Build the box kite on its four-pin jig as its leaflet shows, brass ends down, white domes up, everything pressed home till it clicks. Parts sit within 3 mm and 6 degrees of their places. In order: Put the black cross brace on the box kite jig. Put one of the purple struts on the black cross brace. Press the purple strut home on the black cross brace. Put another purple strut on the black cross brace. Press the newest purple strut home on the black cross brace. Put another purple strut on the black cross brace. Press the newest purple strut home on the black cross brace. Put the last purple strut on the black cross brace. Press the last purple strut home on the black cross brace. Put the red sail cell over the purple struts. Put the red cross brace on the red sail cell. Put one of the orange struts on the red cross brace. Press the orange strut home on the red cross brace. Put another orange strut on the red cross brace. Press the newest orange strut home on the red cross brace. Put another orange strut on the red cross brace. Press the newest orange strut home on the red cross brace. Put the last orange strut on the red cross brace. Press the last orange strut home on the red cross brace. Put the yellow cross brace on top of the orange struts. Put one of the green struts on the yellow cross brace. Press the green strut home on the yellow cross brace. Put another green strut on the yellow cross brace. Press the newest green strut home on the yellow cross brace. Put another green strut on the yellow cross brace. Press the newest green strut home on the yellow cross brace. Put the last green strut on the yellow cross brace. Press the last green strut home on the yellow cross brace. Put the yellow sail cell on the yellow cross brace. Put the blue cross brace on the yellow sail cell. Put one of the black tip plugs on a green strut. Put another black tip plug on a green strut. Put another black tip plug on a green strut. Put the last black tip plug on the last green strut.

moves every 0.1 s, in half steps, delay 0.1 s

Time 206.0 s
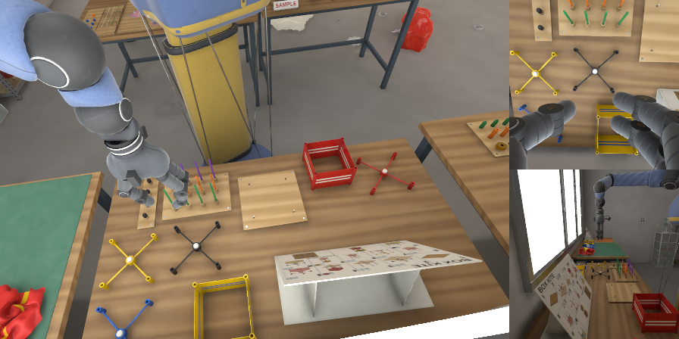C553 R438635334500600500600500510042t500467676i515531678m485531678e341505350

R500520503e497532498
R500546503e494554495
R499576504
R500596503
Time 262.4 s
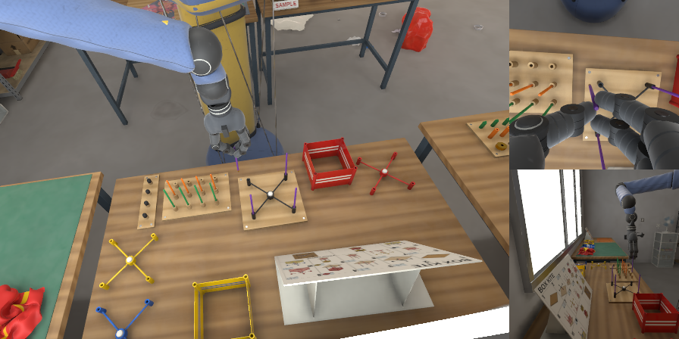C553 R478669394506599508599493513000t500491676i515510678m485507676e374536376

R527538501
R508522503e508510499
hold
hold
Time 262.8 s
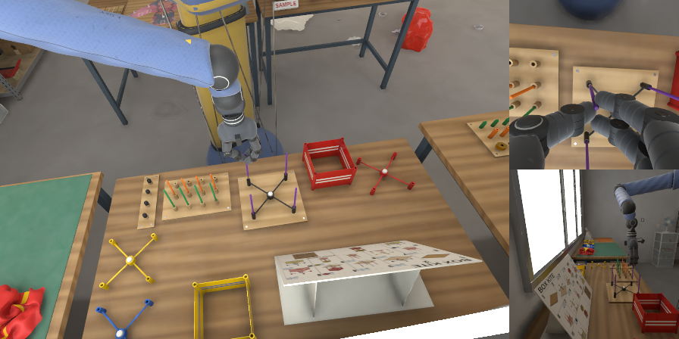C553 R480673394507599507599492513000t500491676i515510678m485507676e379539374

hold
hold
R502500501
R500504500
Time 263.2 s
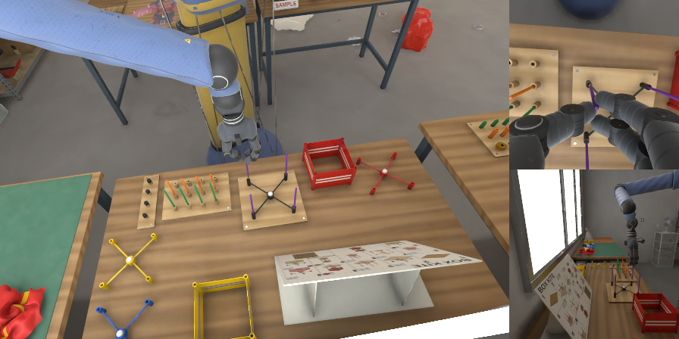C553 R480674394507599507599492513000t500491676i515510678m485507676e379539375

R500506500
R500506500
R500508500499500502500
R500508500
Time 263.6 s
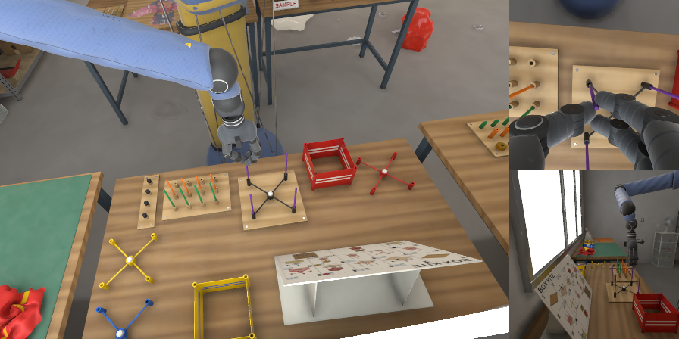C553 R480676393507600507599492513000t500491676i515510678m485507676e379540375

R500506503
R500506503
R500506503
R500506503
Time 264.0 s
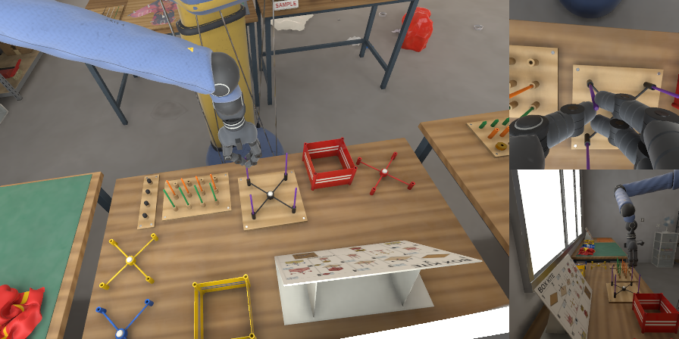C553 R480678393507600507599493513000t500491676i515510678m485507676e380541374

R500506503
R500506503
hold
hold
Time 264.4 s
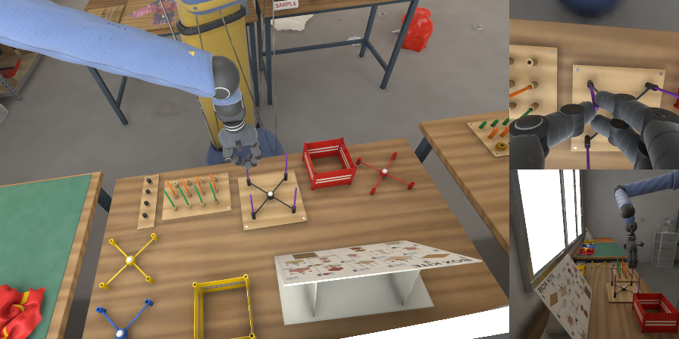C553 R480679393507600507599493513000t500491676i515510678m485507676e380542375

R500498503
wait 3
Rt500502499i500497499
R500500503t500499500i500499500
Rt500498500i500502500m500502500
Rt500497500i500503500m500503500
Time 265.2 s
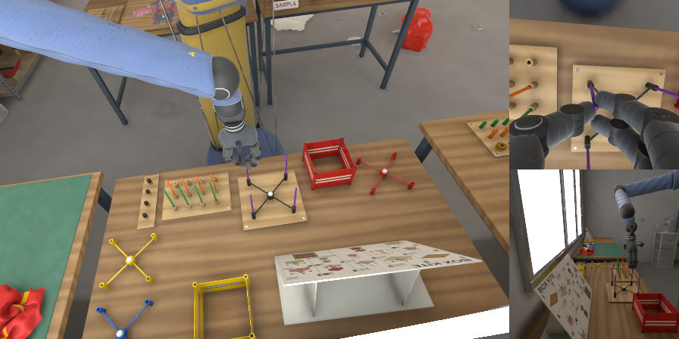C553 R480680393507600507599493513000t500490676i515510678m485507676e380543375

Rt500496500i500504500m500505500
R502496504t500493500i500507500m500507501
R502482504t500494500i500505500m500507501
R503468502i500503500m500505501
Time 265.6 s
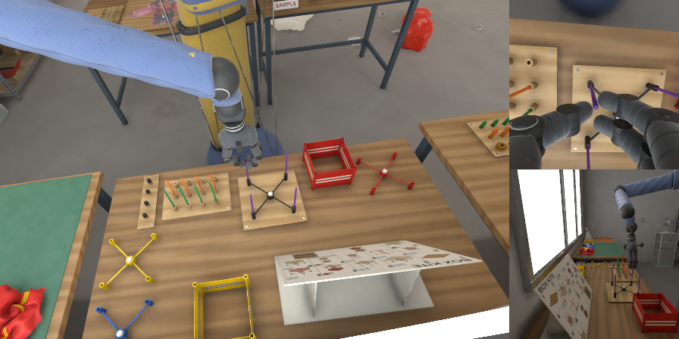C553 R480679393507600507599493513007t500484676i515516678m485513677e380542375

R507458501m500503501
R513460500m500502501
R522474497
R527492498e522492492
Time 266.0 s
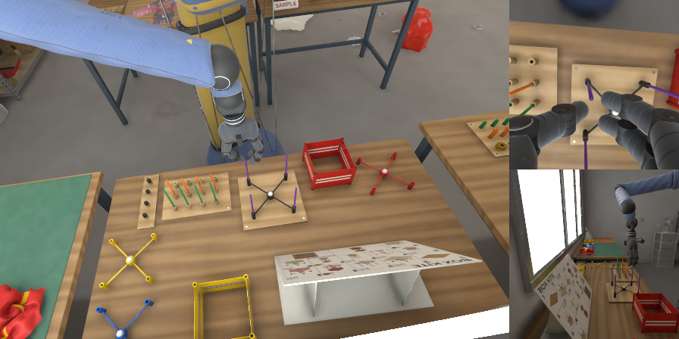C553 R482672393507600507599492513013t500482676i515517678m485517678e381539374

R521498499t500499500e518494494
Re504498498
hold
hold
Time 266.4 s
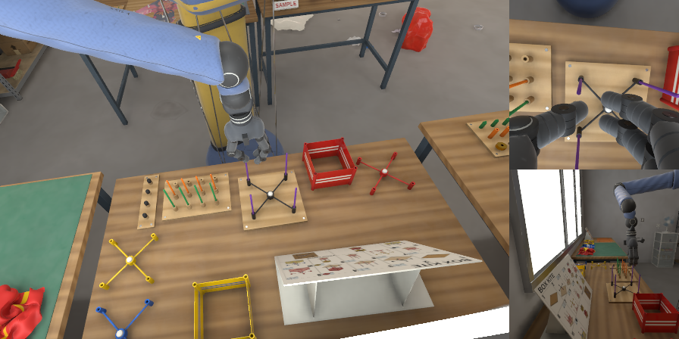C553 R485672392507600507599493513014t500481676i515517678m485517678e384538373

hold
hold
R500500510
R498502524
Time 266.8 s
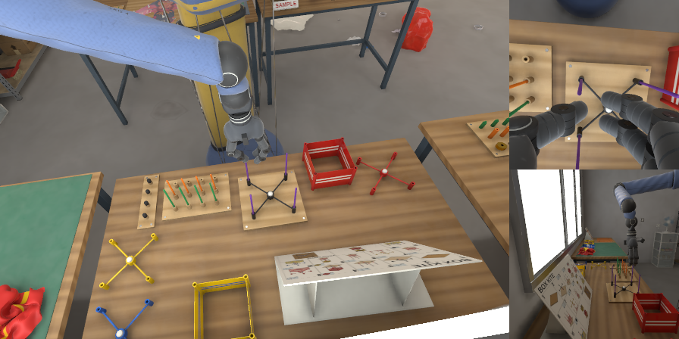C553 R485672393507600507599492513014t500481676i515517678m485517678e384538373

R496504527
R498506516
R501506506
R500506503
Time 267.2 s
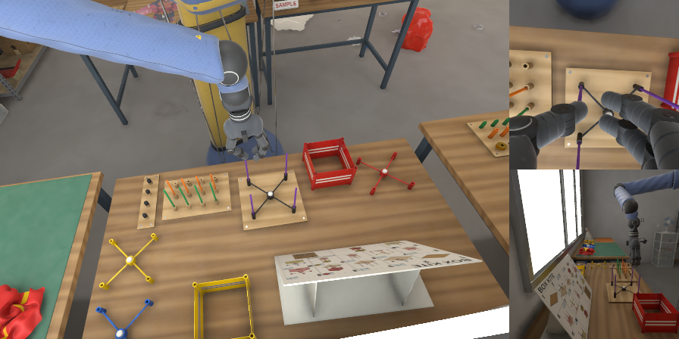C553 R484673396507600507599493513013t500482676i515517678m485517678e384540373

R500508503t500499501
Rt500498502
R499504502
Rt500495503
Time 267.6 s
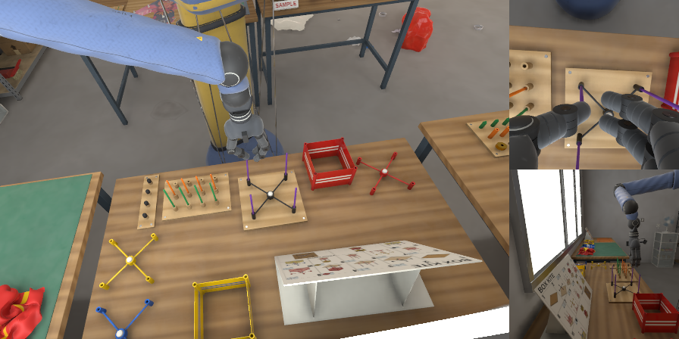C553 R485674396506600507599493513010t500485675i515517678m485517678e384540373

R499506502t500494503
Rt500493503
R499506504t500492503
Rt500491504
hold
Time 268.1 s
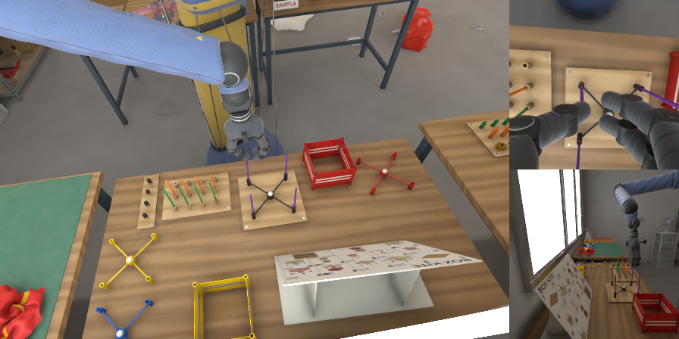C553 R485673396506600507599493513011t500484676i515517678m485517678e384540373

Rt500491504
hold
R500498503t500485502i500508500m500508500
R500496503t500474501i500516500m500517500
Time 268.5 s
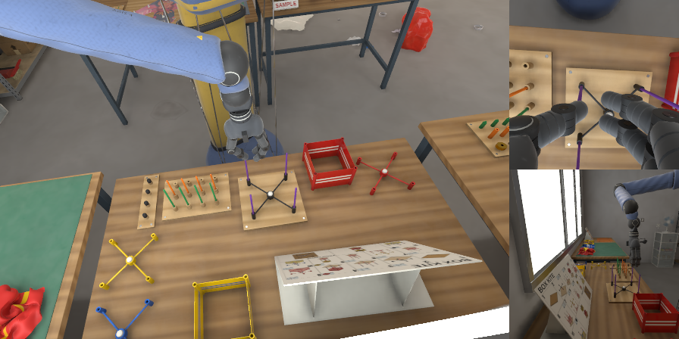C553 R485673396506600507599493513025t500473678i515521678m485521678e384540373

R500486503t500465498i500523500m500524500
R499464504t500461495i500527500m500527500
R522456507t500476497i500528500m500527500
R564470515497500500500t500485500i500528500m500528500e568488485
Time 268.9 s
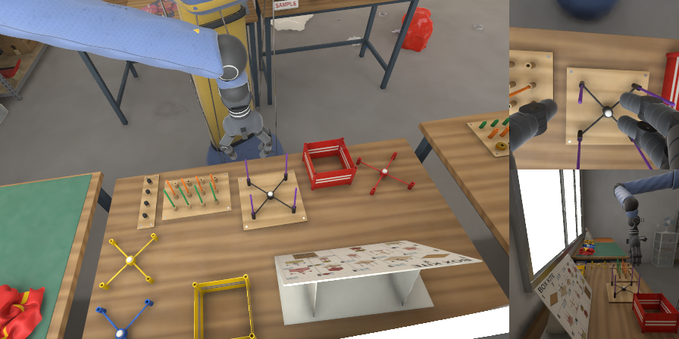C553 R488667397507600507599492513096t500434675i515553679m485552679e384537373

R599490523496500505500t500487502i500528500m500528500
R614502524496500505500t500483501i500524499m500527499
R613506526498500503500t500479500i500525499m500519500e624512489
R608504525496498502500t500486500m500513500
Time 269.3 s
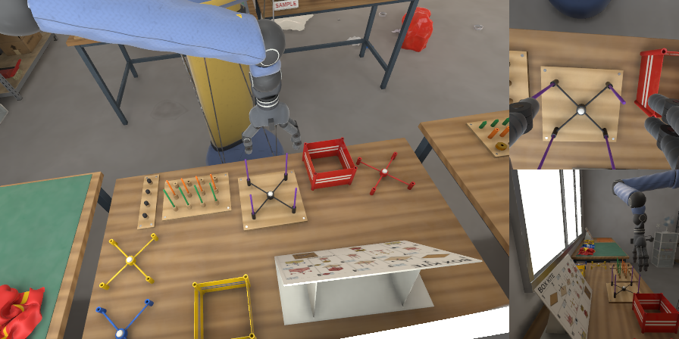C553 R508667401504600505599496513143t500416677i515582679m485582679e410538369

R610502526496498502500m500509499
R610504526496500502500t500498500
R613506526496500502500m500503500e621510512
R611512524496500502500m500501500e619512518
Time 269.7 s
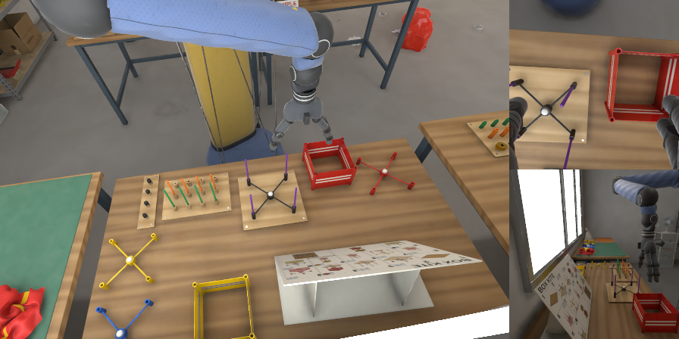C553 R535669406502600502599498514152t500408676i515591678m485591678e437541371

R605524522496500502500e614522524
R595544522496500502500e603534528
R570554518
R543552511496500499500
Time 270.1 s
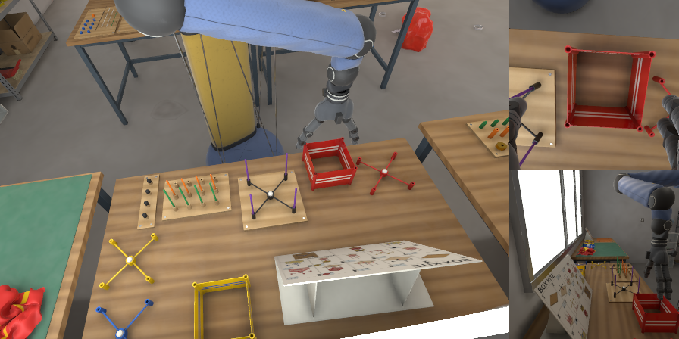C553 R552678410499600501599501514152t500408676i515591678m485590678e460547376

R519534505
R506514505
hold
hold
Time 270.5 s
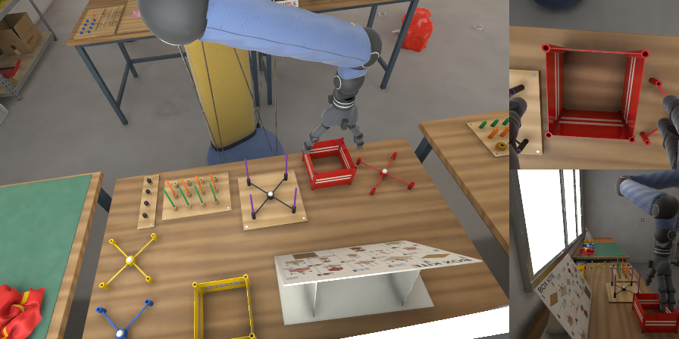C553 R555682410500600500599500514152t500408676i515591678m485590678e463550378

R499498502500500500500
hold
hold
hold
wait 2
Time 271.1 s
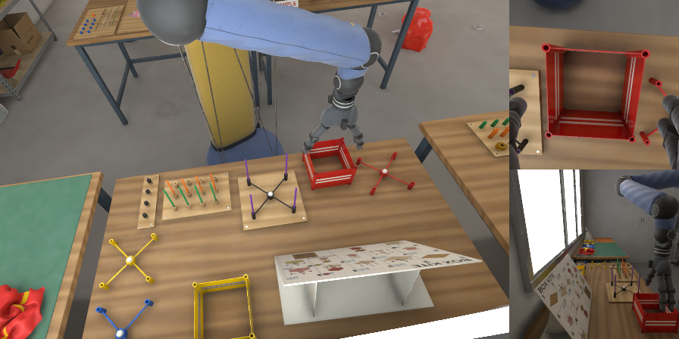C553 R554683410500600500599500514152t500408676i515591678m485590678e463550378

hold
R499516502
R498536503
R498544503
R500540503
